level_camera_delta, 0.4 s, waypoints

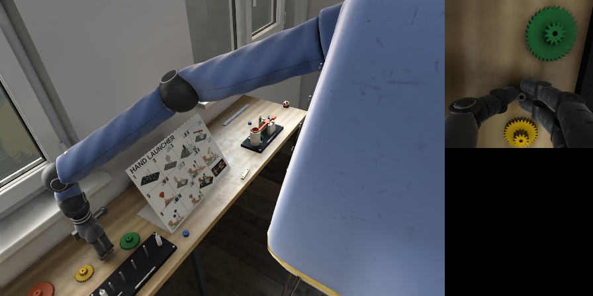R -508 917 613, 1 100 -1, 81 -2 -58, 3, tips 0 -14 176, 15 12 178, -15 11 178. Base. Camera 1701, -5 62 78, 100 8 0

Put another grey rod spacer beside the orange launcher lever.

R500496500500501501497t500505498i500496499m500496498 B500500500
